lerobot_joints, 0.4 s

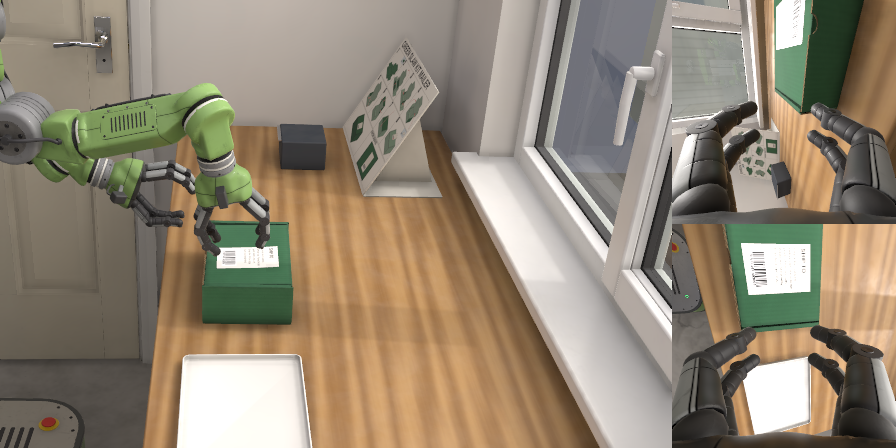R joints 11 -5 77 35 51 -119 32, 588 -245 178, 22 15 -96, 97 -2 22, 60, tips 18 -38 147, 18 38 146, -18 37 147, -18 -38 147. L joints -53 -26 25 96 -44 -68 89, 478 -12 129, 94 1 -35, -35 0 -94, 59, tips 18 38 146, 18 -38 147, -18 -37 146, -18 38 147. Torso joints 760. Base. Camera 607 -1648 954, 9 88 -47, 100 -7 7
{"right_j1.pos": 10.7, "right_j2.pos": -4.9, "right_j3.pos": 77.4, "right_j4.pos": 35.4, "right_j5.pos": 51.4, "right_j6.pos": -118.9, "right_j7.pos": 31.9, "right_grip.pos": 48, "right_thumb_x.pos": 18.0, "right_thumb_y.pos": -38.4, "right_thumb_z.pos": 146.6, "right_index_x.pos": 18.4, "right_index_y.pos": 37.6, "right_index_z.pos": 146.4, "right_middle_x.pos": -18.4, "right_middle_y.pos": 37.4, "right_middle_z.pos": 146.5, "right_ring_x.pos": -18.4, "right_ring_y.pos": -38.3, "right_ring_z.pos": 146.8, "left_j1.pos": -52.7, "left_j2.pos": -26.1, "left_j3.pos": 25.0, "left_j4.pos": 96.0, "left_j5.pos": -43.9, "left_j6.pos": -68.2, "left_j7.pos": 89.1, "left_grip.pos": 47, "left_thumb_x.pos": 18.4, "left_thumb_y.pos": 37.7, "left_thumb_z.pos": 146.4, "left_index_x.pos": 18.4, "left_index_y.pos": -37.6, "left_index_z.pos": 146.9, "left_middle_x.pos": -18.4, "left_middle_y.pos": -37.4, "left_middle_z.pos": 146.4, "left_ring_x.pos": -18.4, "left_ring_y.pos": 37.7, "left_ring_z.pos": 146.8, "t1.pos": 759.8, "forward.pos": 0.0, "left.pos": 0.0, "turn_left.pos": 0.0}

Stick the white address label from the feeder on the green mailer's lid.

{"right_j1.pos": 12.8, "right_j2.pos": -4.5, "right_j3.pos": 77.8, "right_j4.pos": 35.2, "right_j5.pos": 53.0, "right_j6.pos": -119.2, "right_j7.pos": 30.7, "right_grip.pos": 48, "right_thumb_x.pos": 18.0, "right_thumb_y.pos": -38.9, "right_thumb_z.pos": 146.5, "right_index_x.pos": 18.4, "right_index_y.pos": 37.9, "right_index_z.pos": 146.4, "right_middle_x.pos": -18.4, "right_middle_y.pos": 37.7, "right_middle_z.pos": 146.6, "right_ring_x.pos": -18.4, "right_ring_y.pos": -38.6, "right_ring_z.pos": 147.0, "left_j1.pos": -52.7, "left_j2.pos": -26.1, "left_j3.pos": 25.0, "left_j4.pos": 96.0, "left_j5.pos": -43.9, "left_j6.pos": -68.2, "left_j7.pos": 89.2, "left_grip.pos": 48, "left_thumb_x.pos": 18.4, "left_thumb_y.pos": 37.9, "left_thumb_z.pos": 146.4, "left_index_x.pos": 18.4, "left_index_y.pos": -37.5, "left_index_z.pos": 147.0, "left_middle_x.pos": -18.4, "left_middle_y.pos": -37.8, "left_middle_z.pos": 146.5, "left_ring_x.pos": -18.4, "left_ring_y.pos": 37.6, "left_ring_z.pos": 146.9, "t1.pos": 759.8, "forward.pos": 0.0, "left.pos": 0.0, "turn_left.pos": 0.0}
